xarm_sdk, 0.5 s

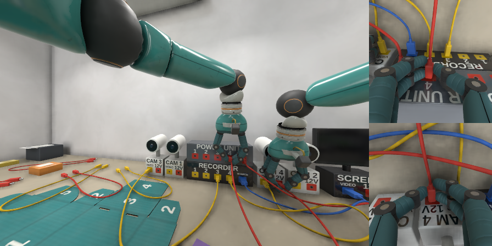R 589 -232 880, 23 -3 -97, 14 99 0, 8, tips 0 -12 144, 12 12 147, -12 14 147. L 611 -89 947, 21 -3 -98, 14 99 0, 7, tips 0 11 144, 12 -13 147, -12 -14 147. Base. Head 7 0. Camera 196 10 1062, 99 12 0, 12 -99 0
right.set_servo_cartesian([588.5, -232.4, 879.8, 179.8, 13.4, 171.7])
right.set_gripper_position(52)
right.move_thumb(0.0, -11.9, 144.3)
right.move_index(11.5, 11.7, 146.8)
right.move_middle(-11.5, 14.1, 146.7)
left.set_servo_cartesian([611.3, -88.7, 947.4, 179.8, 12.1, 172.1])
left.set_gripper_position(50)
left.move_thumb(0.0, 11.1, 144.0)
left.move_index(11.5, -12.9, 146.6)
left.move_middle(-11.5, -14.1, 146.9)
base.move(0.0, 0.0, 0.0)
head.move(6.8, 0.1)

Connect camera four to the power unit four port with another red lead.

right.set_servo_cartesian([547.8, -166.4, 918.2, 179.9, 12.3, 180.4])
right.set_gripper_position(119)
right.move_thumb(0.0, -17.4, 145.3)
right.move_index(11.5, 17.4, 146.4)
right.move_middle(-11.5, 18.1, 146.6)
left.set_servo_cartesian([588.2, -19.2, 979.8, 180.0, 11.3, 180.9])
left.set_gripper_position(119)
left.move_thumb(0.0, 17.5, 145.0)
left.move_index(11.5, -18.2, 146.5)
left.move_middle(-11.5, -17.6, 146.4)
base.move(-0.3, 0.0, 0.0)
